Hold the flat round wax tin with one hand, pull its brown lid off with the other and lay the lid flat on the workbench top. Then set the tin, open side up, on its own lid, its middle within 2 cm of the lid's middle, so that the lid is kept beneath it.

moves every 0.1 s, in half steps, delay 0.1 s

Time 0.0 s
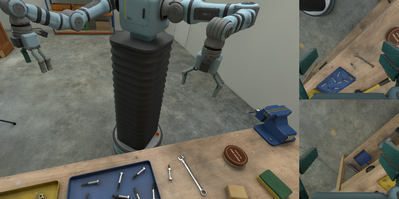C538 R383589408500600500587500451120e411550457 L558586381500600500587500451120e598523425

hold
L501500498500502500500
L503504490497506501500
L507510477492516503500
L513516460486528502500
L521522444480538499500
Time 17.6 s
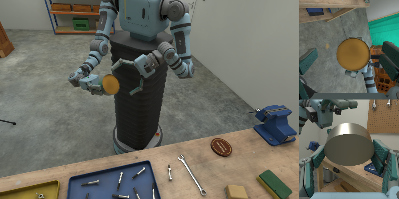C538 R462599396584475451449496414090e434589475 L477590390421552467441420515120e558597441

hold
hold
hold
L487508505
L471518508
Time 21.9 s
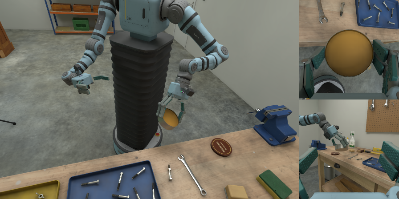C538 R450603403584475451449496414119e426589479 L535617367476579443410460483091e594570440

L611522470499480475500
L610522472499480475500
L611522474498480477500
L613524478498478477500
L614528482498480477500
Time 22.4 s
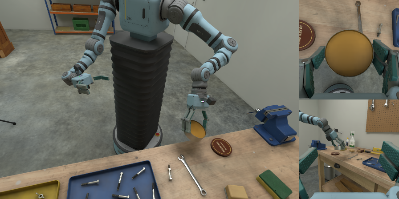C538 R450603403584475451449496414119e426589479 L564624359502580440408479467091e599560438

L608534489498480477500
L603542495498478477500
L589546500497480479500
L567548504497484483500
L541540507497488487500
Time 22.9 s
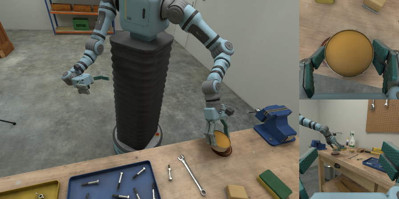C538 R450603403584475451448496414119e426589479 L591634355528577443413495451091e597567440

L523532507499492493500
L509520504500494496500
L503508504499498497500
hold
hold
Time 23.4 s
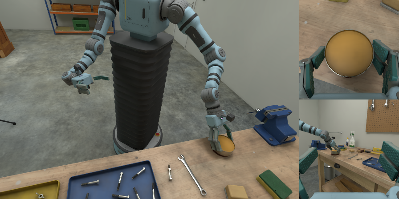C538 R450603403584475451448496414119e426589479 L597641356537574444416500446091e592575442

hold
L499502502500498500529
hold
hold
hold
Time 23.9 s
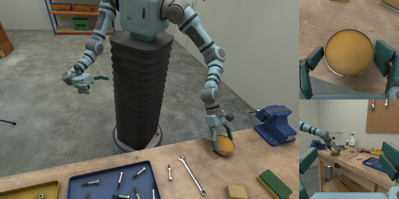C538 R450603403584475451449496414119e426589479 L597641356537574444416500445109e592575442

L500498500
hold
L501492498
L503478495
L505462494
L507446490
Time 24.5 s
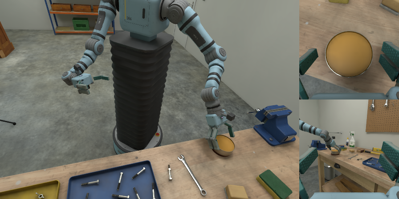C538 R450603403584475451449496414119e426589479 L598639356537574444416500445120e593574442

L508446488
L505456489
L503472495
L501486498
hold
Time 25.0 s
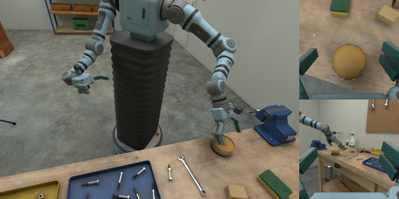C538 R450603403584475451449496414119e426589479 L599628354537574444416500445120e598562438

hold
hold
hold
hold
L500500500
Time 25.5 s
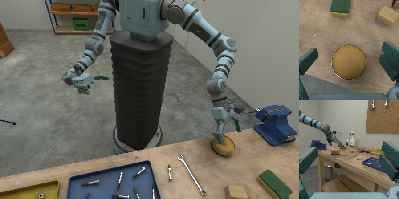C538 R450603403584475451449496414119e426589479 L599627354537574444416500445120e598562438

hold
hold
hold
hold
hold
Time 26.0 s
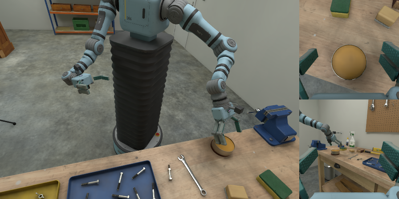C538 R450603403584475451449496414119e426589479 L599627354537574444416500445120e598562438

done
